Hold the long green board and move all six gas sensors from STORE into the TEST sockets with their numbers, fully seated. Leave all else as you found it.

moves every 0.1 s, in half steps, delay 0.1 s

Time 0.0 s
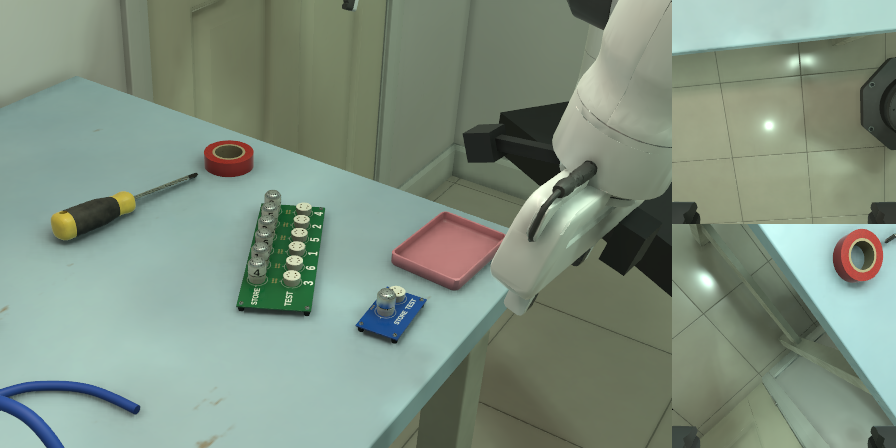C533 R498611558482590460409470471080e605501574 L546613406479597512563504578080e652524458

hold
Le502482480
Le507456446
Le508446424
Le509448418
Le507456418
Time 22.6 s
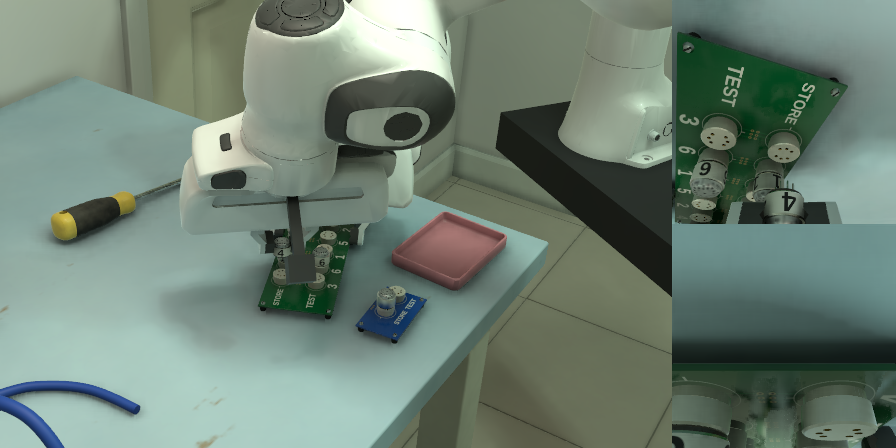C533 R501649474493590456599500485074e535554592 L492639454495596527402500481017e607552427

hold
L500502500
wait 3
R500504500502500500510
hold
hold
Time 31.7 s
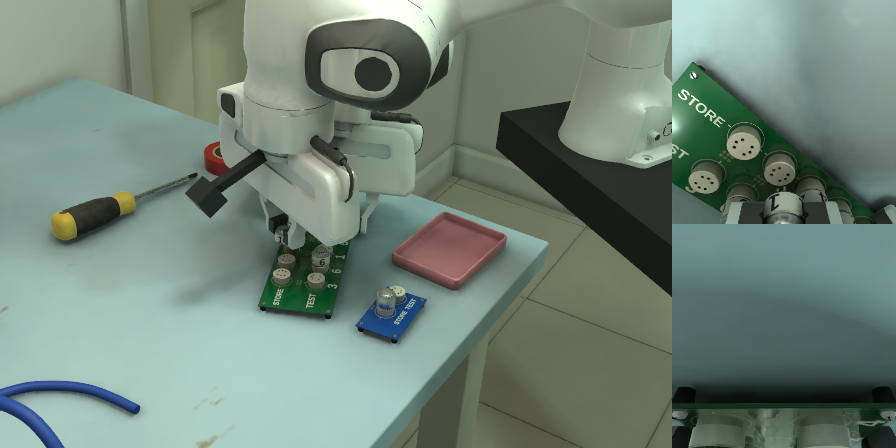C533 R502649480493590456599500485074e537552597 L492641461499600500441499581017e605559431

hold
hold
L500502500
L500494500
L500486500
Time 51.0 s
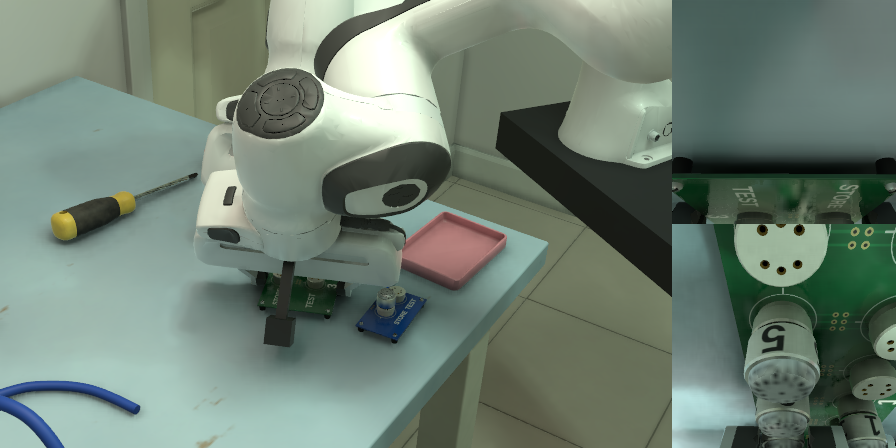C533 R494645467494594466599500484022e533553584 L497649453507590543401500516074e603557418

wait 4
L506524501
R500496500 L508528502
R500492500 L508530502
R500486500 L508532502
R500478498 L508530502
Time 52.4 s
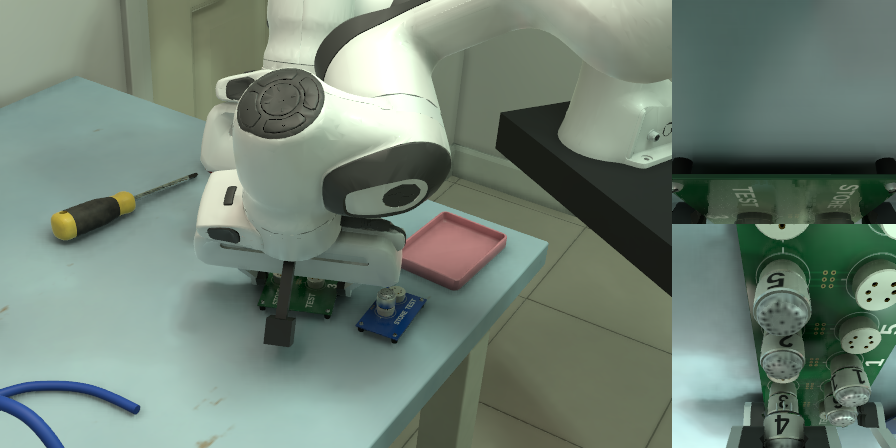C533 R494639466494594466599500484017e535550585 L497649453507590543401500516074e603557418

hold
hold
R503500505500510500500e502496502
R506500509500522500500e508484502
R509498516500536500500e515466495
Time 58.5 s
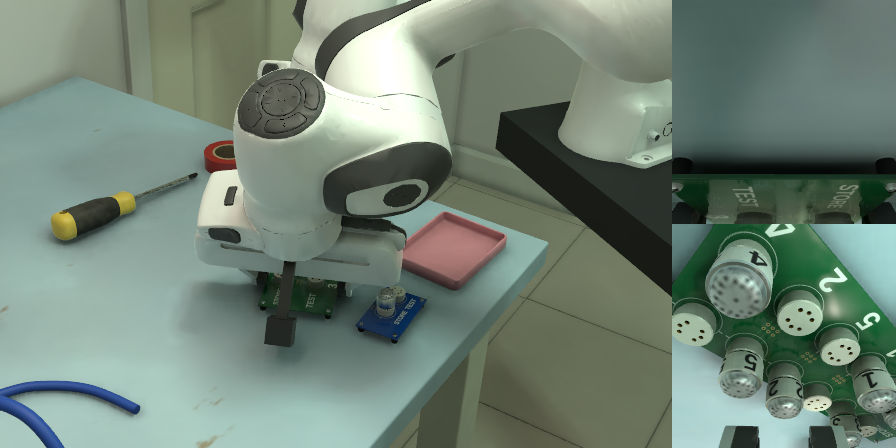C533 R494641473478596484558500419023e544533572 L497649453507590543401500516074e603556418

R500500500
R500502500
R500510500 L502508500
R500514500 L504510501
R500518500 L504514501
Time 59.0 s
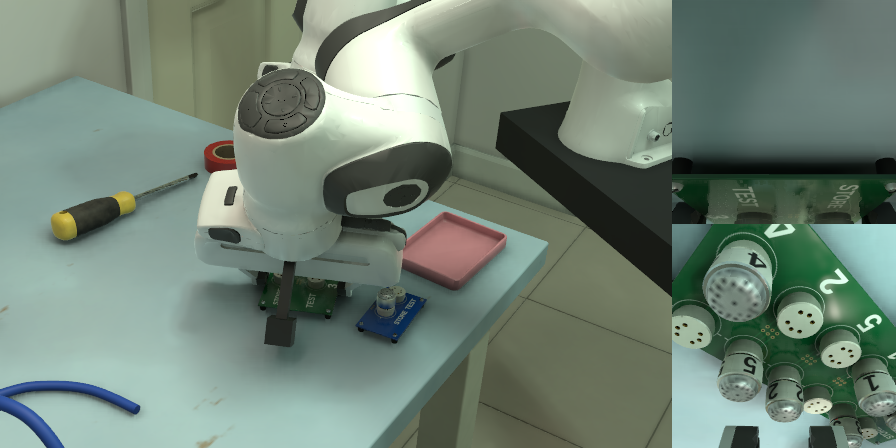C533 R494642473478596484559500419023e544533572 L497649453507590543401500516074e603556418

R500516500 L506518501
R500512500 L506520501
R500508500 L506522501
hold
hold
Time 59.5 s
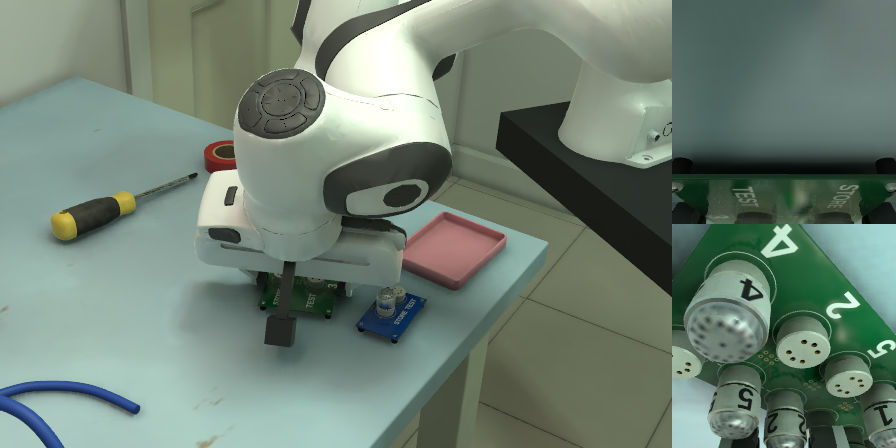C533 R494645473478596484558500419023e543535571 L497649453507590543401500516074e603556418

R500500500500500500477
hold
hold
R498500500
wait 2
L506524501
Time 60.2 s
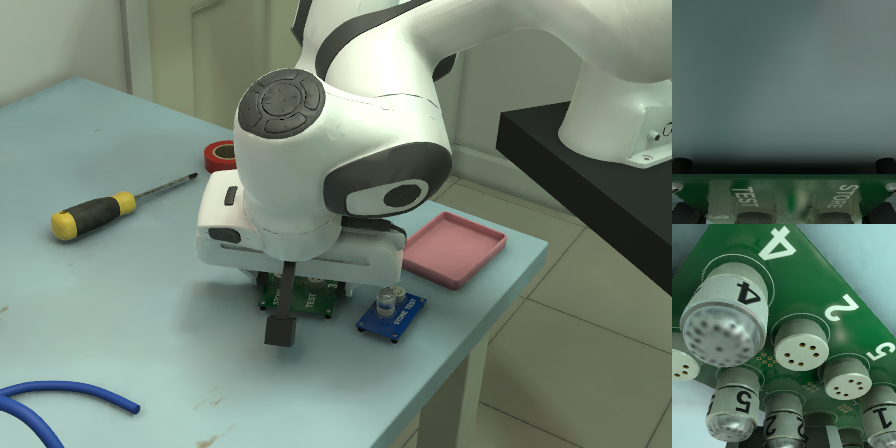C533 R494645473478596484558500419017e543535571 L497649453507590543401500516074e603556418

R498498500 L508530502
R498496500 L510536502
R498492500 L510538502
R500500500 L500500500
hold
R500502500
hold
R500502500
hold
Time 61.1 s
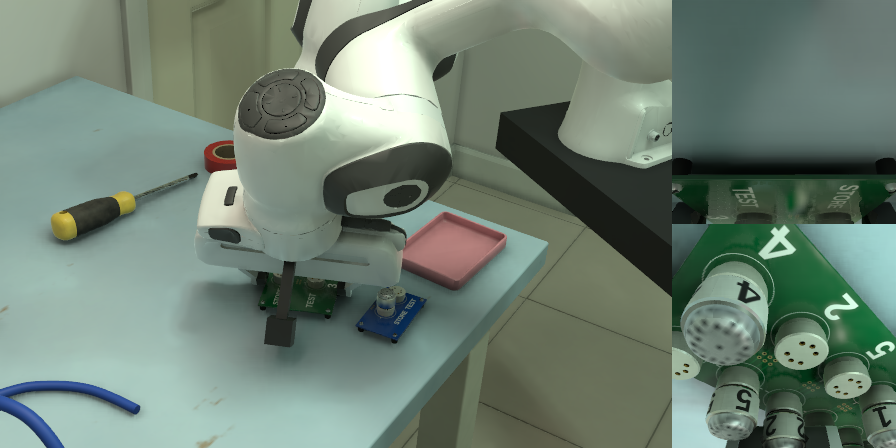C533 R494645473478596484558500419017e543535571 L497649453506590543401499516074e603556418

L502508500
L504518501
L506526501
R498500500 L508532502
R498496500 L510534502
R498492500 L510536502
R498488500
R500500500 L500500500500500500500
R500504500
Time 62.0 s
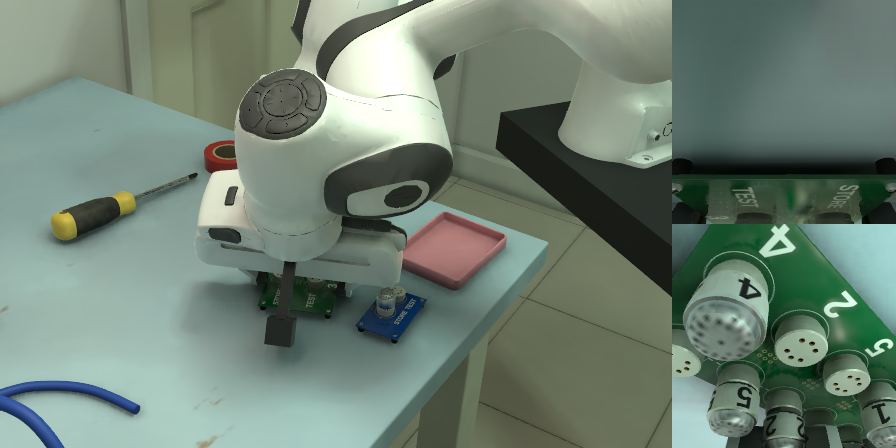C533 R494644473478596484559500419017e543534571 L497649453506590543401499516074e603556418

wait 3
R500510500 L502510500
R500512500 L506520501
L506528501
R500508500 L508532502
R500504500 L510534502
R500500500 L510536502
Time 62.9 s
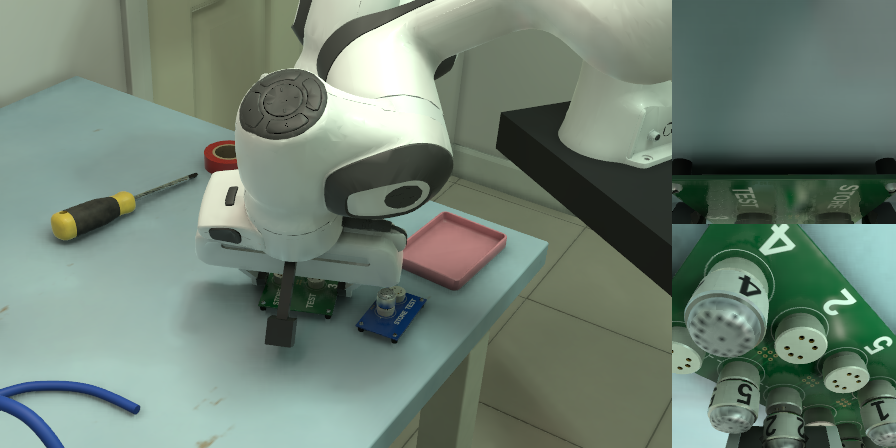C533 R494645473477596484559500419017e543534571 L497649453506590543401499516074e603556417

R500496500
R500500500 L500500500
hold
hold
hold
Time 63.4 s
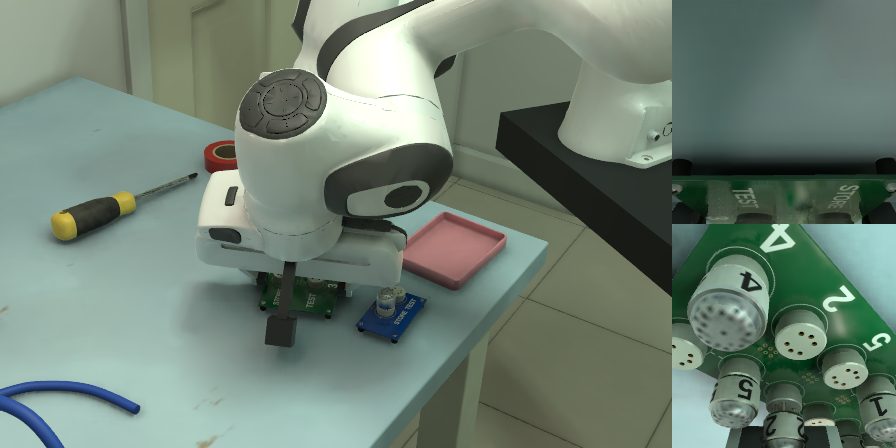C533 R494644473478596484559500419017e543534571 L497649452506590543401499516074e603556417

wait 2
R500492500
R500482500500502502500
R500478500
R500482502
R500488502
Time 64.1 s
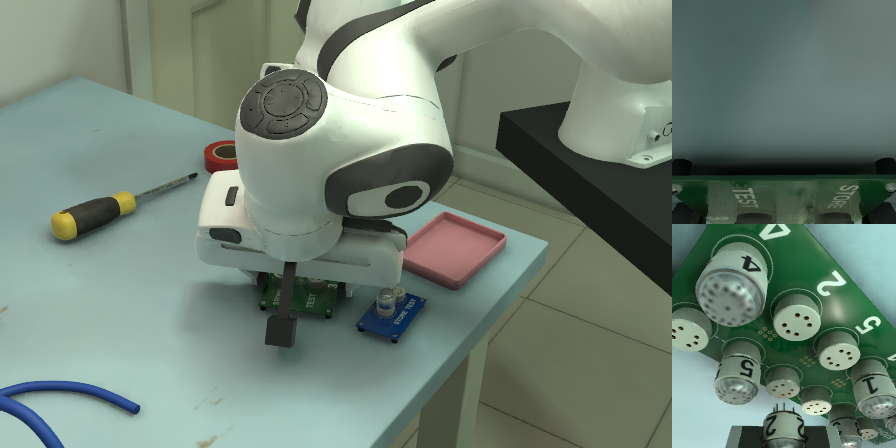C533 R494641473477596484558500418017e545532571 L497649452506590543401499516074e603556417

R500496500
hold
hold
R502500500500490500500
R506500501500478500500
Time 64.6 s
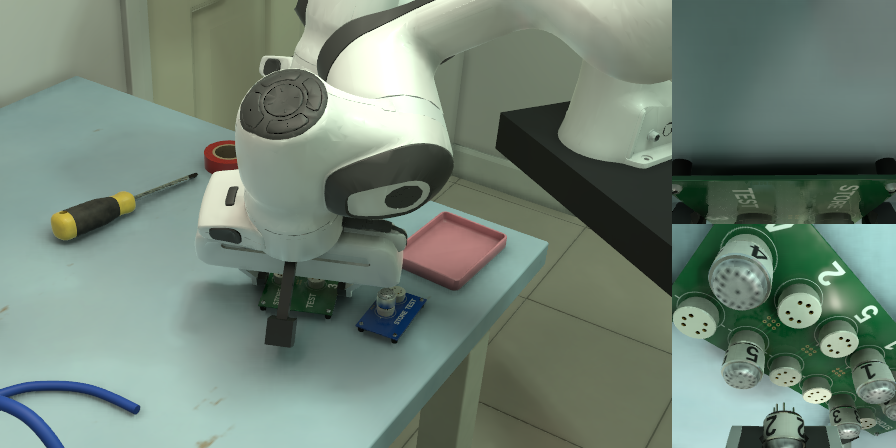C533 R494640473477596484559500419017e546531572 L497649453506590543401499516074e603556417

R509500504500462500500
R513500505500448500500e485520540
R517500508498436498500
R519502508498426498500
R521500509500420500500
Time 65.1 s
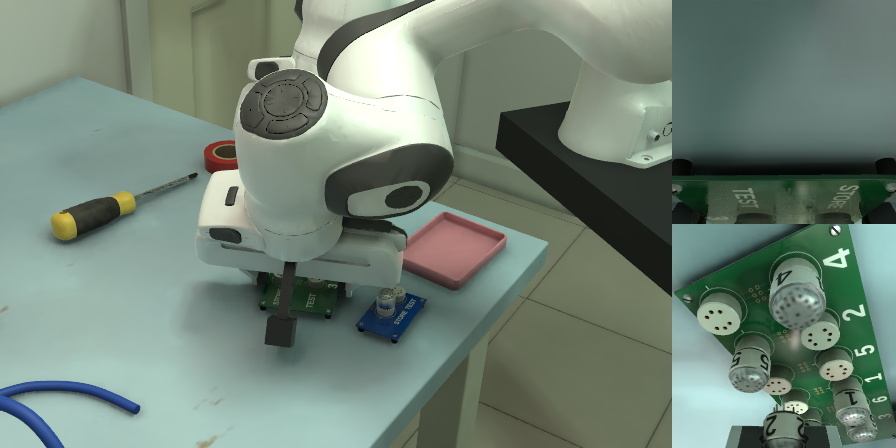C533 R498640475488596475590500456017e542537583 L497649453506590543401499516074e603556417

R520500510500418500500e480546553
R520500510500418500500e481552551
R518502510500422498500
R517500508500432498500
R515500507500444500500
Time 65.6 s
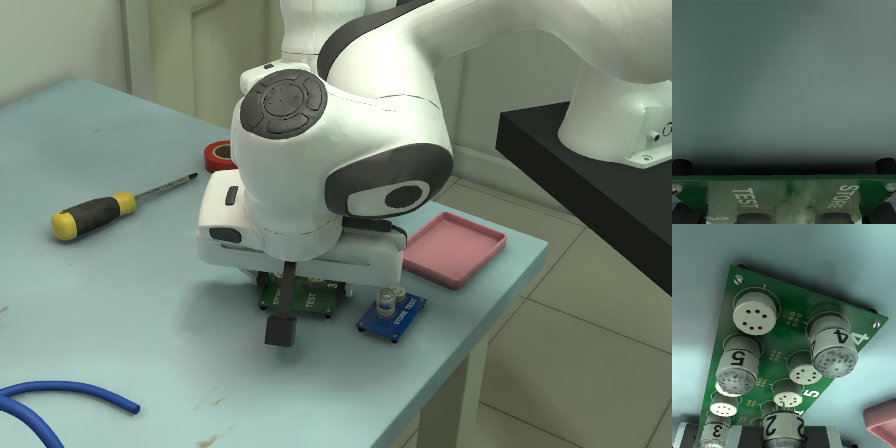C533 R503640477507596473596500526017e538547593 L497649453506590543401499516074e603556417

R511506506500460500500
R508512502500474500500
R502516500500488500500
R500516500
hold
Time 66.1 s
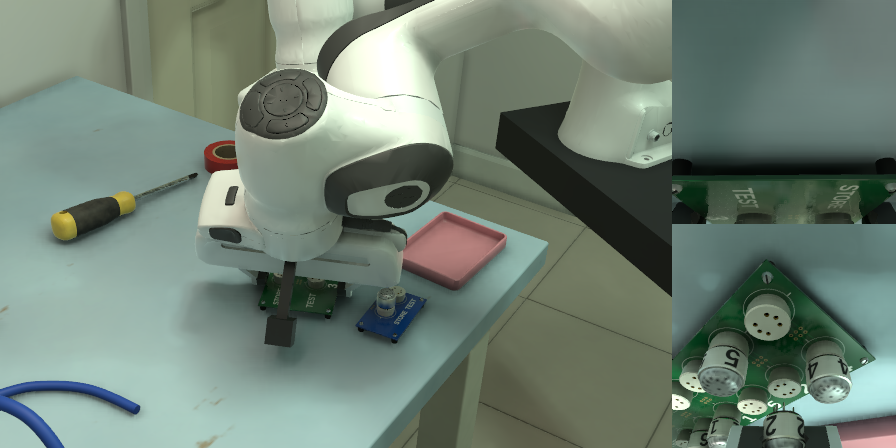C533 R506642478516596477582500558017e536552594 L497649453506590543401499516074e603556417

R500502500500500500500
hold
hold
R502502500500498500500
R502504500500496500500
R500506500
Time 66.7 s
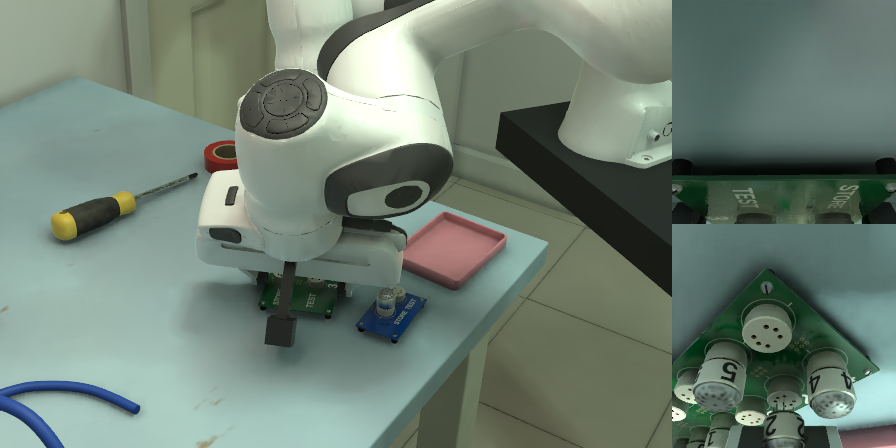C533 R506643479516596477581500558017e536552594 L497649453506590543401499516074e603556417

R500508500
R502512502
R502514502e496512501
R502516502
R502520502
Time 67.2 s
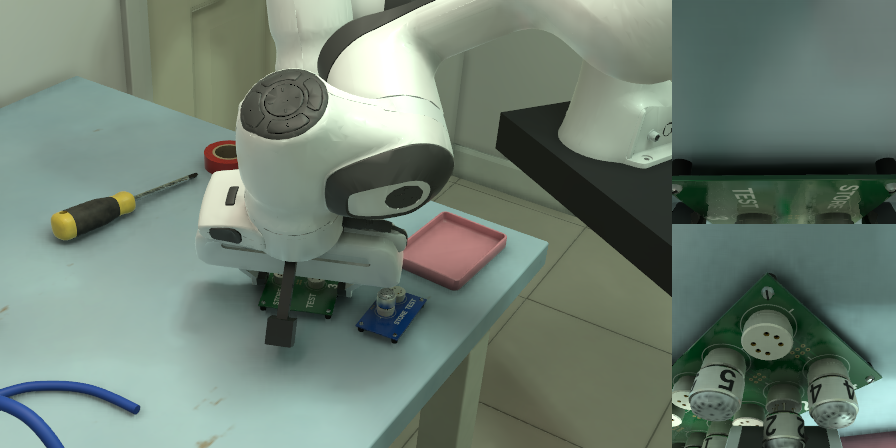C533 R506644478516596477581501559017e535553594 L497649453506590543401499516074e603556417

R502524502
R503526503
R503524503
hold
R502518502
R502514502
R500510502
R500506500
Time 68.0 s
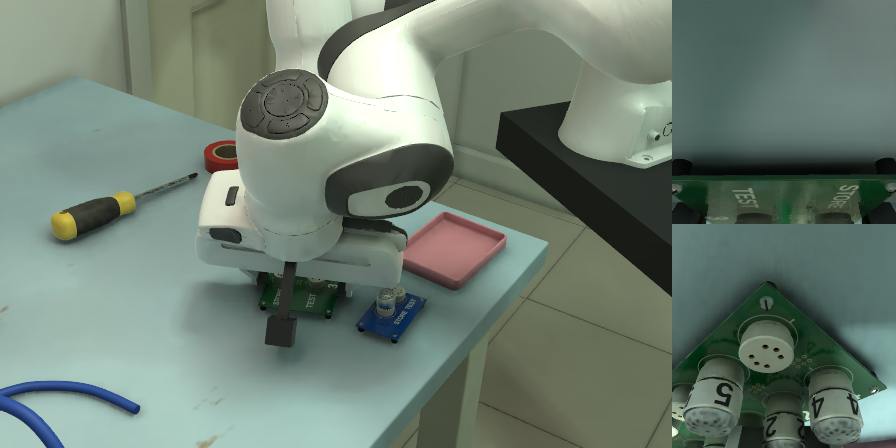C533 R506646478516596477581501559017e535554594 L497649453506590543401499516074e603556417

hold
hold
R500506500500500500510 L500500500500500500510
R500506500500500500505
hold
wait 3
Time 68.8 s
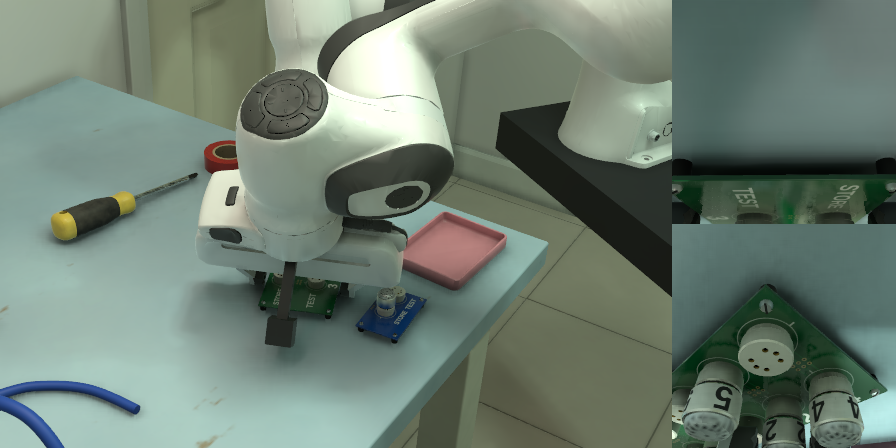C533 R506646479516596477581500559022e535554594 L497649453506590543401499516080e603556417

R500496500 L499500504
R500488500 L500500510
R498480502500498500500 L503502517
R496476501502494500500 L504502517
R489478504502484500500 L503502513500500500482
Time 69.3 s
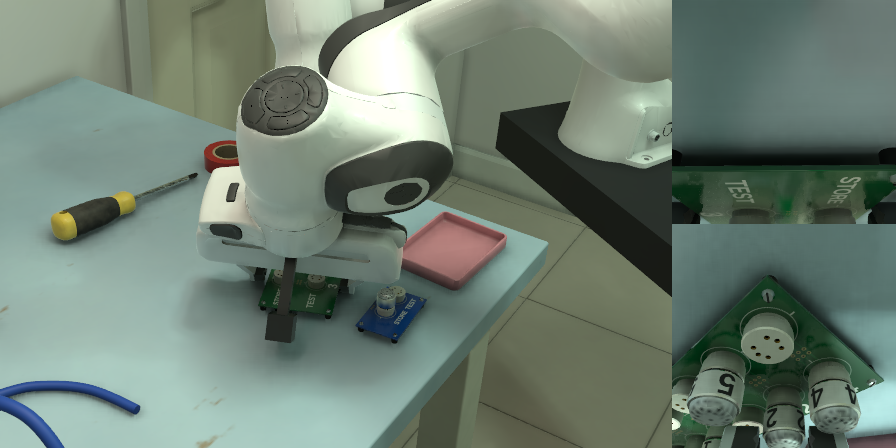C533 R505643479517596477580500560022e536553594 L497649455506590543401499516080e604556418

R479486504500470500500
R468494507500460498500
R468498507500456498500e488526489
R472500504500462500500e490522490
R481506502502476502500e492514490
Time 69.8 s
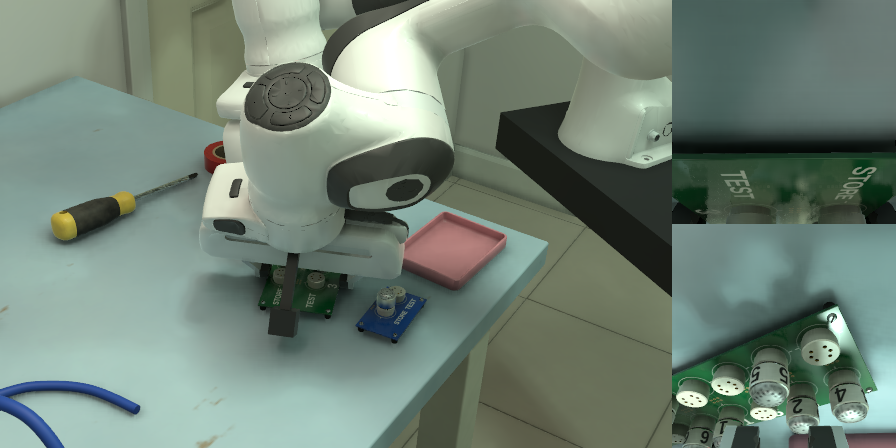C533 R499640480524596484556500583022e533557593 L498650456506590543401499516074e604556419

R492506500502488502500e495506493
hold
hold
R500500500 L500500500
hold
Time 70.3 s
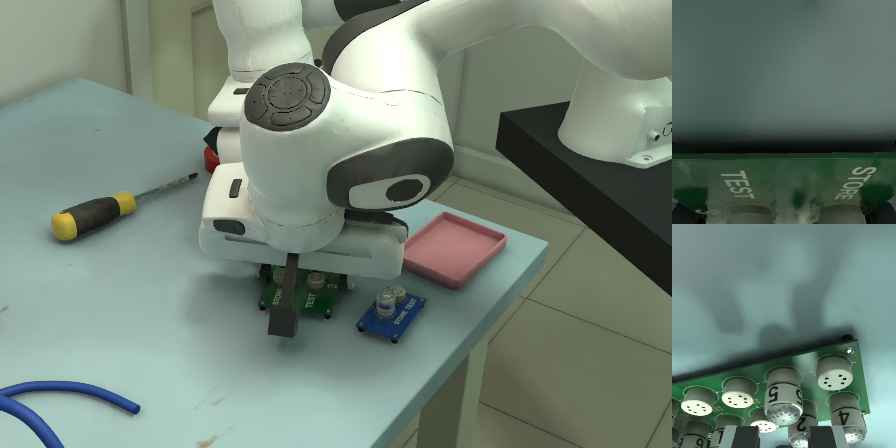C533 R497641480524596487548500587022e533558592 L498650456506590543401499516074e604556419

R500502500 L500502500
R500506500 L500504500
R500512500 L502508500
R500518500 L502510500
R500516500 L504514501
R500512500 L504516501
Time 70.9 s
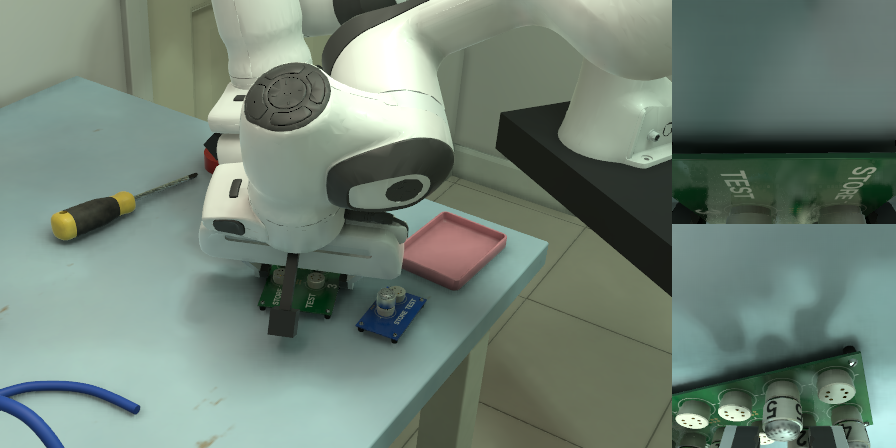C533 R497644481524596487549500587022e532559591 L498650456506590543401499516074e604556419

R498508500 L504518501
hold
hold
R500500502500500500477
hold
R500500500
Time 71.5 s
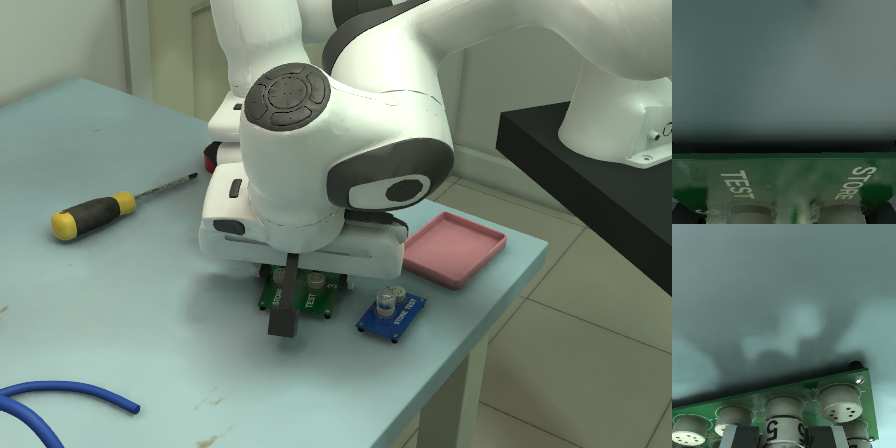C533 R497646481524596487549500587022e532560591 L498650456506590543401499516074e604556419

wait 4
R498498500 L506524501
R498496500 L508530502
R498492500
R498486500 L508532502
R498478500 L508530502
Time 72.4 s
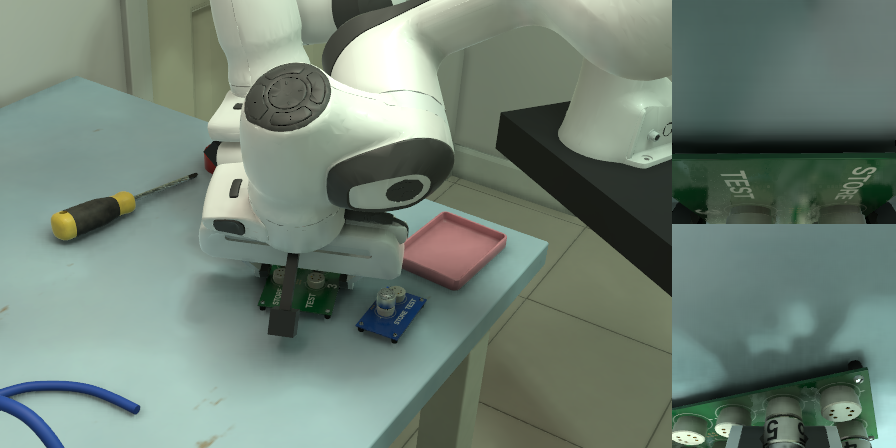C533 R497646481524596487549500587017e532560591 L498650456506590543401499516074e604556419

R500472500 L506528501
R500476500 L504518501
R500484500 L502508500
R500492500 L502506500
hold
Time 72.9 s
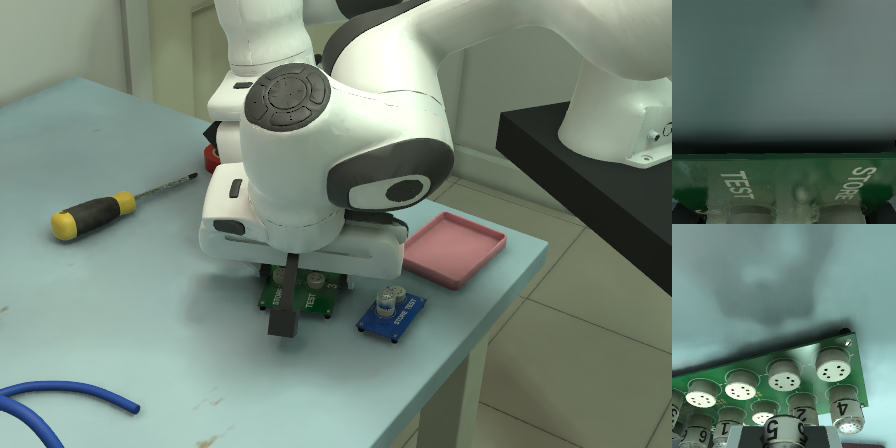C533 R497639480524596487549500587017e533557592 L498650456506590543401499516074e604556419

hold
R500500498500510500500
R503500495500522500500
R506500493500538500500e504494509
R508502490500554500500
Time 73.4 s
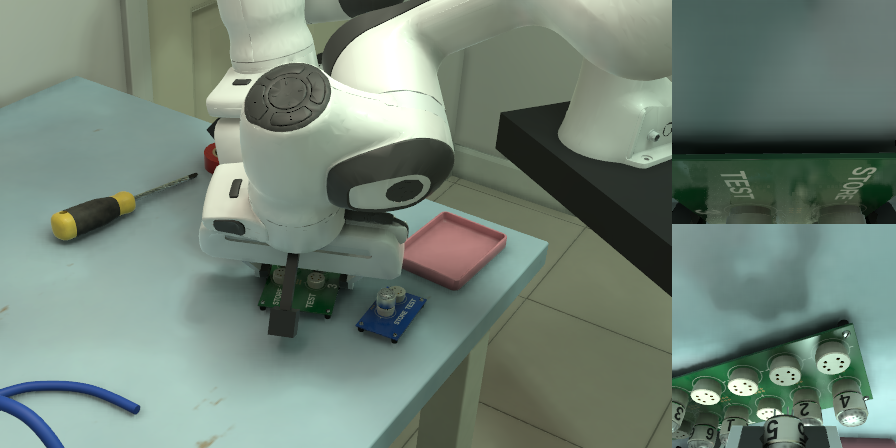C533 R497639480523596485556500583017e534556592 L498650456506590543401499516074e604556419

R511502488500566500500
R514500484500574500500
R514500484500580500500e514462491
R514500484498584498500e516458481
R514500484498582498500e519450469
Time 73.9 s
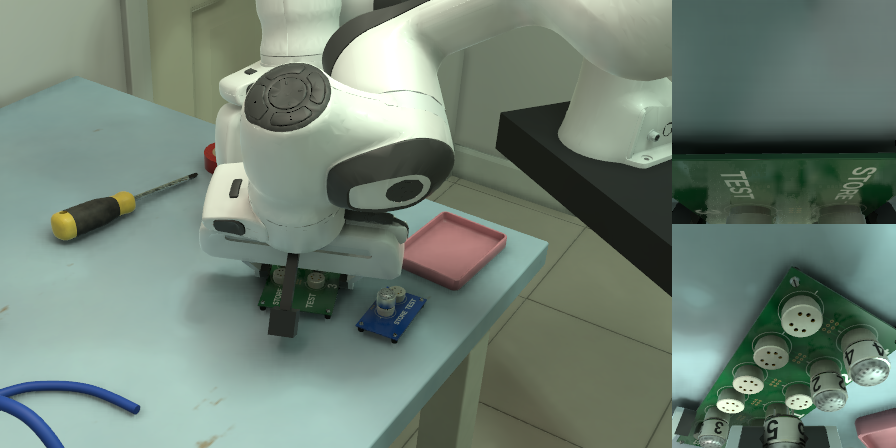C533 R500639476509596475595499530017e537548591 L498650456506590543401499516074e604556419

R514498484500578500500e521450459
R511500488500568500500
R508502490500554500500 L500506500
R506508493500538500500
R505512495500524500500
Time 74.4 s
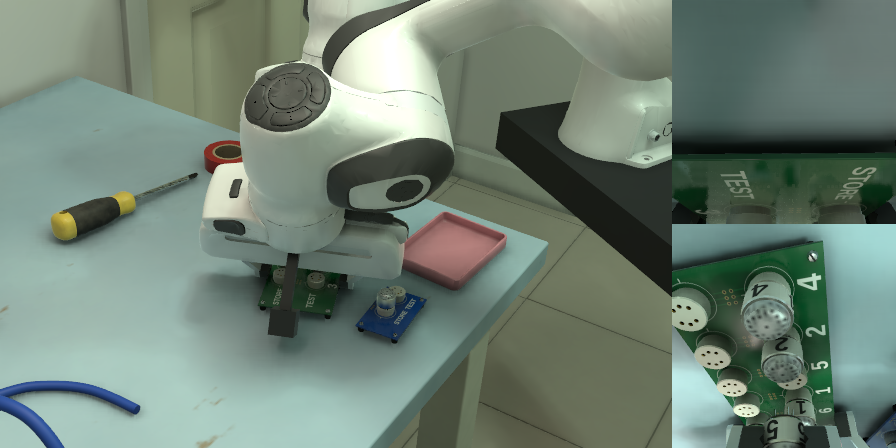C533 R503639473491596474592498461017e542536581 L498650456506590543401499516074e604556419

R500516500500512500500
R500516500
R500512500
R500504500500500500500
hold
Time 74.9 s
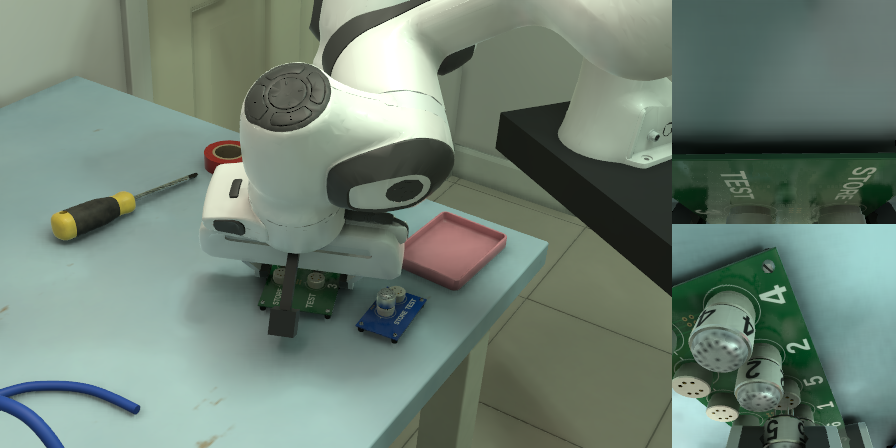C533 R504643472488596475587498451017e543535577 L498650456506590543401499516074e604556419

hold
R500502500500502500500
R502506500
R502508500
R500508502
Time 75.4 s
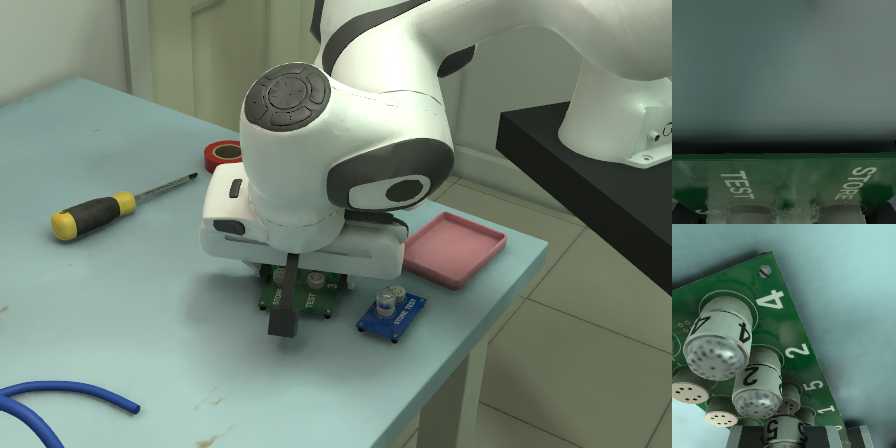C533 R504644472487596475587499450017e543535577 L498650456506590543401499516074e604556419

R500510502
R500514502
R502518502
R502520502
R502526502
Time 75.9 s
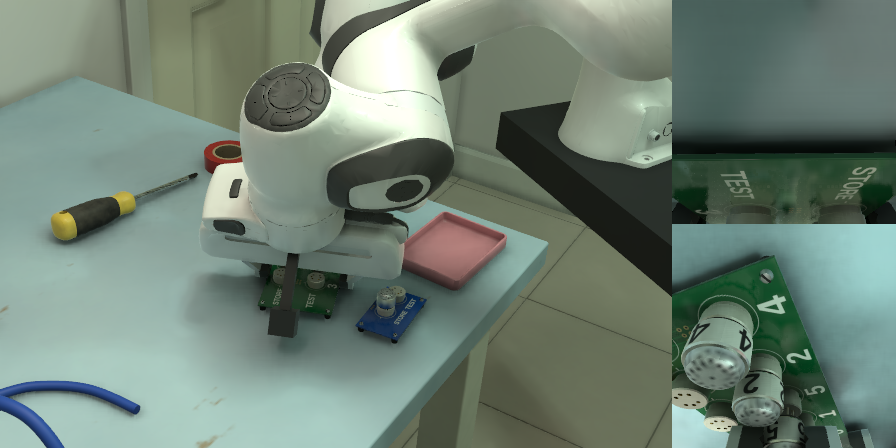C533 R504644472487596475587499450017e542535576 L498650456506590543401499516074e604556419

R502530502
hold
hold
R502516502
R500512502
R500508502e493510505
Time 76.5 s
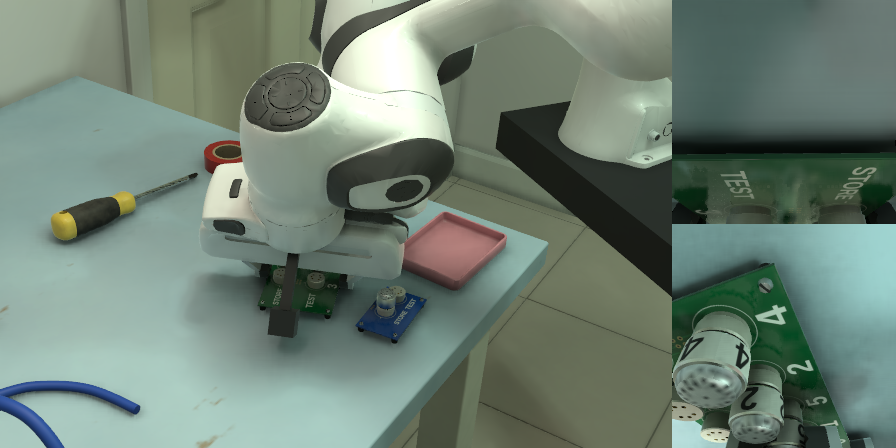C533 R504646472487596475587499450017e542536576 L498650456506590543401499516074e604556419

R500506502
R500504502
hold
hold
R500504502502500498510 L500506500500500500510
R500504502502500498505
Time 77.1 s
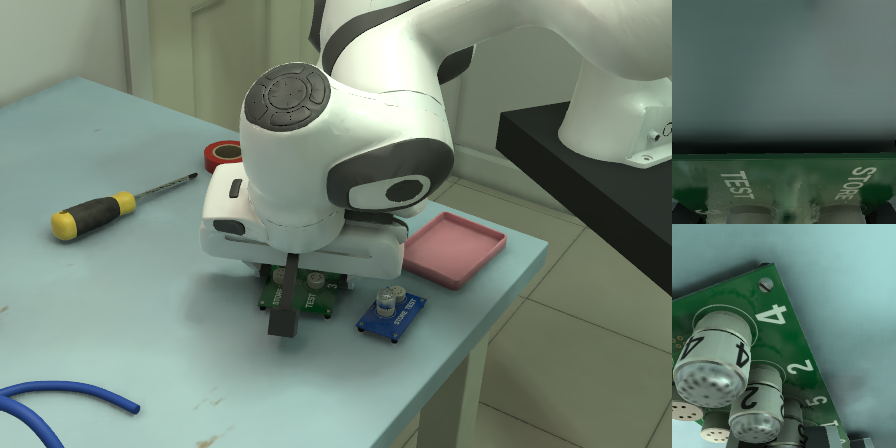C533 R504646472487596475587499450017e541537577 L498650456506590543401499516074e604556419

hold
hold
hold
R500500498 L500504500
hold
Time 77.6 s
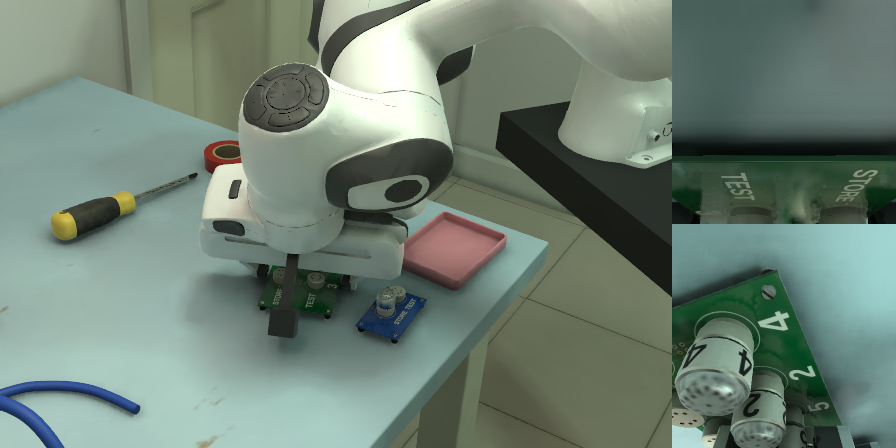C533 R504646472488596476587498450027e541537576 L498650456506590543401500516080e603556419

hold
hold
hold
R500496500 L500498500
R500488500 L500488500
R500482502498500502540 L500474500
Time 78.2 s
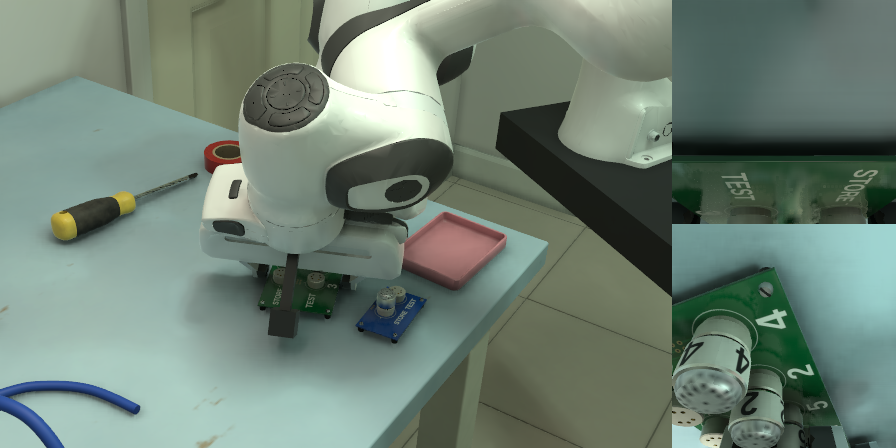C533 R504646472488596476587498450022e541537576 L498650456506590543401500516080e604556419

R499478504498496502540 L498464500
R497480512495486503540 L498464502494510501460
R495486522489474506540 L495472505483528503460
R492494529484466507540 L489480512474548509460
R493500531482464506532 L485492513466564513500
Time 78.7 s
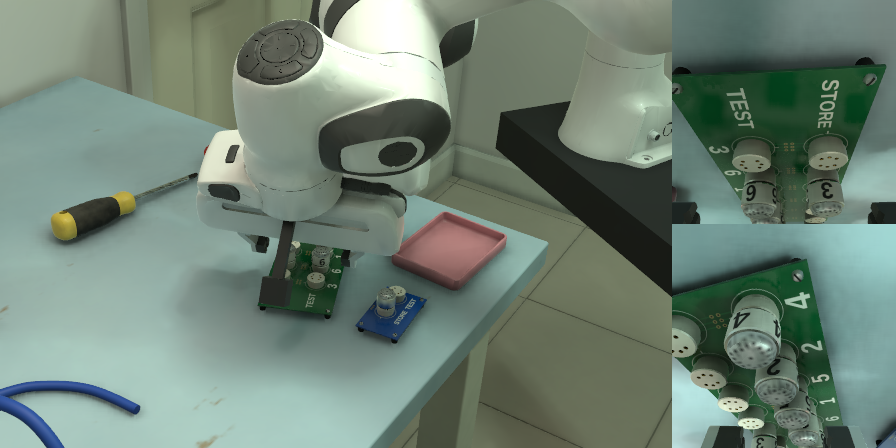C533 R503641476488594468593499463059e543536585 L497641457510594534405499530080e604556421

R495502525485470505500 L481500512465568519500
R496502518489480502500 L481502514468566524460
R498502508494490501500 L485502511475554521479
L491506506484536515500
R500502498500500500500 L495504503492518509500
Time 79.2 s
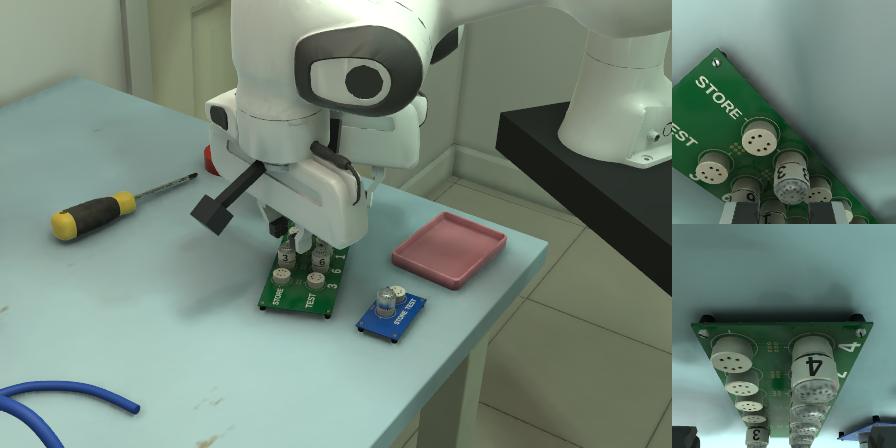C533 R502641481493590457599500484080e541541594 L493641460502600502437500578022e604560429

R500500498 L498502500495506503500
hold
L500502500
R500500500
R500504500
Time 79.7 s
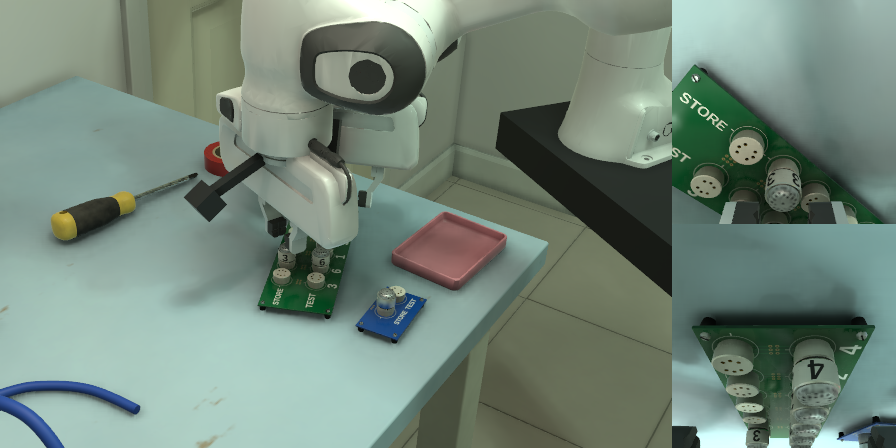C533 R502641480493590457599500484080e541541594 L492641460500600500442500581022e605560430

R500512498e494512501
R499522496
R499532496
R499530494
R499526496
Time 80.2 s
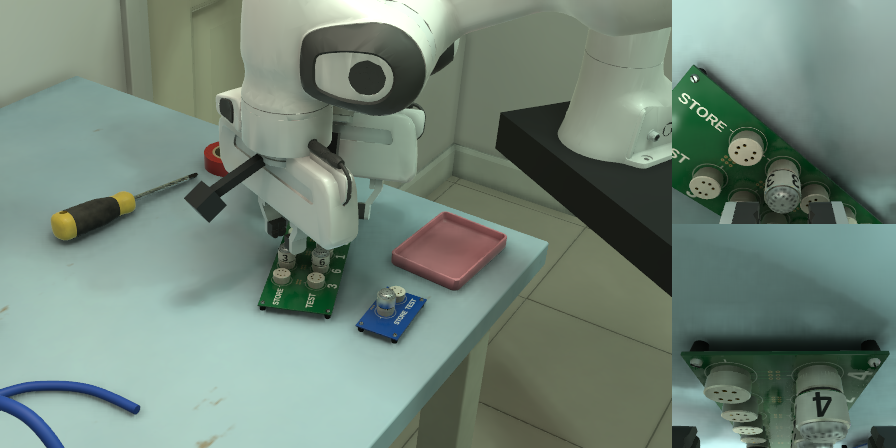C533 R502646480493590457599500484080e539544592 L492641460500600500441500581022e605560430

R498516500
hold
hold
hold
R500500500500498500482
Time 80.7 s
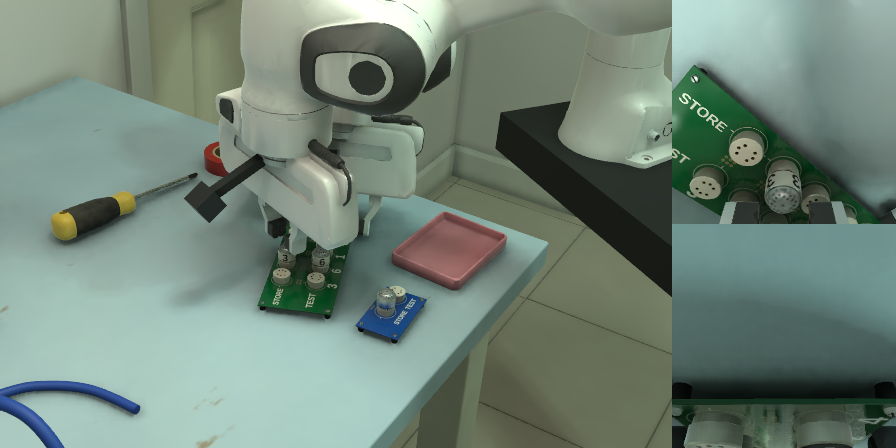C533 R502650479493590457599500484080e538546591 L492641460500600500441500581022e604560430

hold
hold
hold
hold
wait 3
R500502500 L500504500
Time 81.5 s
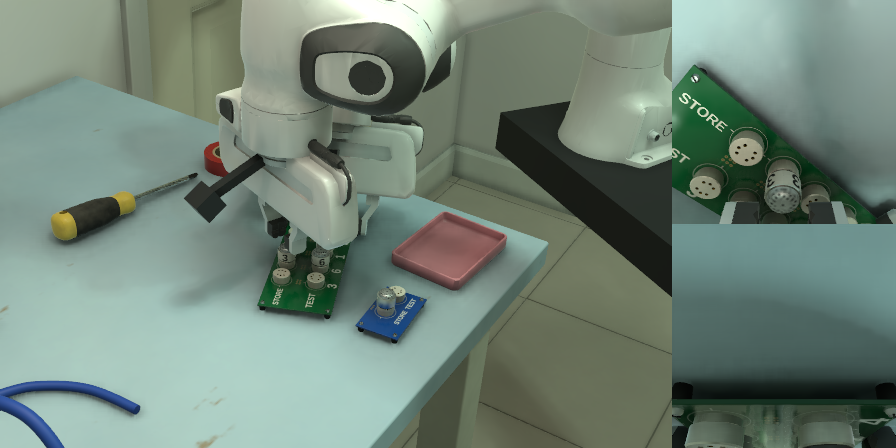C533 R502650479493590457599500484074e538546591 L492641460500600500441500581022e605560430

R500506500 L500510500
R500508500 L500516500
R500512500 L500518500
R500514500 L500516500
R502516500 L500512500
